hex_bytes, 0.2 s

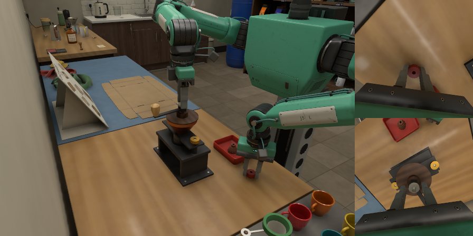R 18 330 706, 1 100 0, 19 0 -98, 38. L 246 552 626, -1 100 -1, -94 0 34, 27. Base. Camera 568, 0 48 88, 100 -1 0

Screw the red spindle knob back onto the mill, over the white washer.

7F67F07A0800800800A77800800800800800800FF2800800800
